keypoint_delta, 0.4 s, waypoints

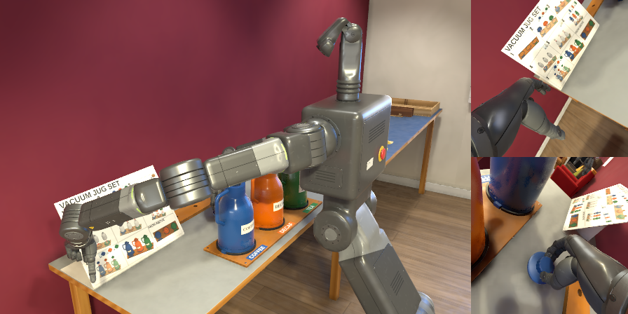R -77 760 1547, 0 100 0, -58 0 -82, 29, tips 15 24 124, 23 69 125, 5 67 125, -10 40 59, -21 40 54. L -417 647 956, 0 100 0, 41 0 -91, 92, tips 15 6 125, 23 -101 125, 6 -100 125, -10 -41 66, -21 -39 59. Base. Camera 811, -1 33 94, 100 2 0

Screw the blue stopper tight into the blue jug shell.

R499473499492500489510501514t502530489i498484495m500484493r500501498l500500499 L500500501502499494499500503t501501500i500501501m499499500r500500499l500500500 B500500500
